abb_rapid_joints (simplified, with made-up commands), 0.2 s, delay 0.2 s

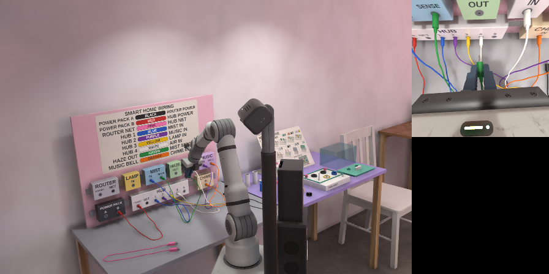R joints 54 17 102 18 34 -32, 440 -463 964, 41 -28 -87, -57 -82 0, 11. Torso joints 361. Base. Camera -231 1455 1691, 27 -93 -25, -96 -26 -6
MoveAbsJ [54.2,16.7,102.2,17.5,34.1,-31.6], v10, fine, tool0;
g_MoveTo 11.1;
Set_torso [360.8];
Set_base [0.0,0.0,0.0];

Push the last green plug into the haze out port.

MoveAbsJ [50.7,25.2,91.0,9.9,34.5,-18.3], v300, fine, tool0;
g_MoveTo 0.0;
Set_base [0.2,0.0,0.0];
